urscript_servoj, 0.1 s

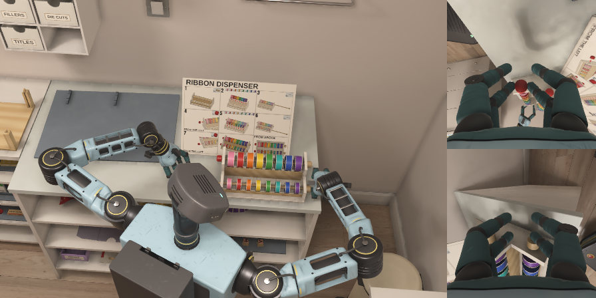R joints 106 51 -117 97 -97 41 26, 613 -202 62, 53 25 -81, -73 -35 -59, 30, tips 19 -23 131, 19 23 132, -19 23 131, -19 -22 131. L joints 105 90 -105 130 -79 63 52, 406 241 88, 24 -42 -87, 95 27 13, 30, tips 19 23 131, 19 -23 131, -19 -18 133, -19 17 133. Torso joints 570. Base. Camera -501 -384 1544, 57 29 -77, 48 -88 2
servoj([1.8480, 0.8961, -2.0407, 1.6953, -1.6978, 0.7150, 0.4489]) # right
rq_move(187) # right
set_thumb([0.019, -0.023, 0.131]) # right
set_index([0.019, 0.023, 0.132]) # right
set_middle([-0.019, 0.023, 0.131]) # right
set_ring([-0.019, -0.022, 0.131]) # right
servoj([1.8380, 1.5630, -1.8252, 2.2668, -1.3737, 1.1031, 0.9072]) # left
rq_move(188) # left
set_thumb([0.019, 0.023, 0.131]) # left
set_index([0.019, -0.023, 0.131]) # left
set_middle([-0.019, -0.018, 0.133]) # left
set_ring([-0.019, 0.017, 0.133]) # left
set_torso([0.570])
set_base([0.000, 0.000, 0.0000])

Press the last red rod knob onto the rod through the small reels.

servoj([1.8486, 0.8958, -2.0400, 1.6973, -1.6976, 0.7151, 0.4533]) # right
rq_move(188) # right
set_thumb([0.018, -0.023, 0.131]) # right
set_middle([-0.019, 0.021, 0.131]) # right
set_ring([-0.019, -0.023, 0.131]) # right
servoj([1.7979, 1.4890, -1.8333, 2.2723, -1.3341, 0.9459, 1.0918]) # left
rq_move(187) # left
set_middle([-0.019, -0.008, 0.131]) # left
set_ring([-0.019, 0.007, 0.130]) # left
set_base([0.000, 0.000, -0.0002])
